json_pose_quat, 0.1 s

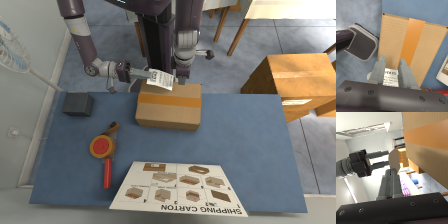R 310 280 244, -42 90 -13, 6 -12 -99, 0. L 249 411 246, 0 1 -100, 90 43 1, 30. Base. Camera 581 558 825, -28 -19 -94, -52 85 -2
{"right": {"position": [0.310, 0.280, 0.244], "rotation": [0.644, -0.734, -0.167, 0.140], "gripper": 0.000}, "left": {"position": [0.249, 0.411, 0.246], "rotation": [0.001, -0.535, -0.845, -0.006], "gripper": 0.030}, "base": [0.000, 0.000, 0.000]}

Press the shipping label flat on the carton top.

{"right": {"position": [0.310, 0.279, 0.245]}}
